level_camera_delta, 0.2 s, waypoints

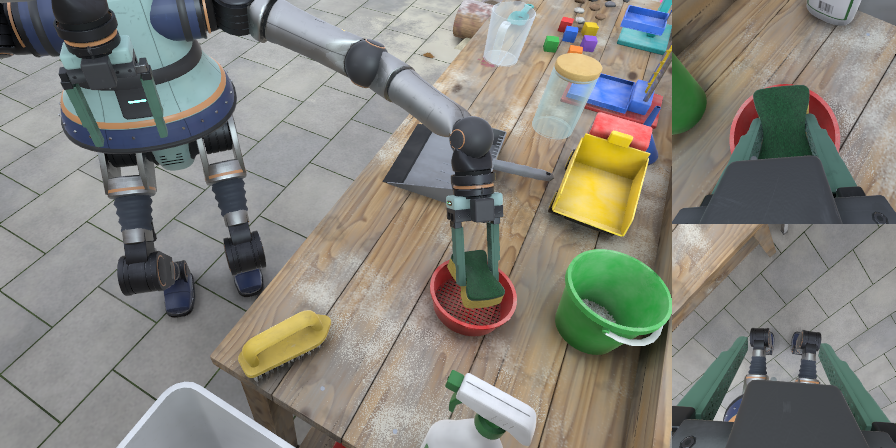R -302 432 558, 0 100 0, -97 0 -25, 80. L 242 640 449, 10 77 -63, -99 0 -15, 45. Camera 731, 1 75 66, 100 -1 0

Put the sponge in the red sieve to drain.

R500500500 L500540500499501500498
